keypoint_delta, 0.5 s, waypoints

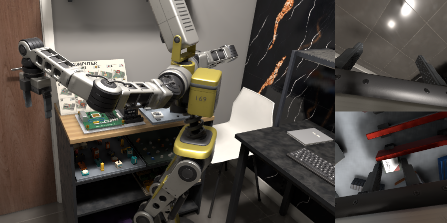R 148 776 1796, 0 100 0, 90 0 43, 41. L -407 466 976, 0 100 0, 78 0 -62, 110. Base. Camera 798, 3 41 91, 100 -7 0

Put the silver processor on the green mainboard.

R500492500537500517464500483 L500500500 B500500500
